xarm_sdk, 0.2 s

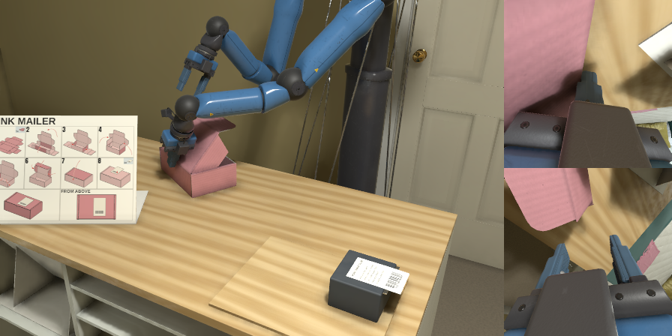R 531 -147 254, 50 1 -86, 86 3 50, 60. L 660 -11 77, 12 -42 -90, 99 2 12, 0. Base. Camera 1146 1326 737, -45 -78 -44, -87 50 0
right.set_servo_cartesian([531.2, -146.7, 253.6, 149.8, 0.1, 91.6])
right.set_gripper_position(540)
left.set_servo_cartesian([659.7, -11.4, 77.0, 172.3, 24.7, 87.9])
left.set_gripper_position(0)
base.move(0.0, 0.0, 0.0)

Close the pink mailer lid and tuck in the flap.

right.set_servo_cartesian([524.8, -118.0, 243.0, 152.2, 0.1, 91.6])
left.set_servo_cartesian([659.6, -11.3, 77.1, 172.3, 24.7, 88.1])
left.set_gripper_position(3)
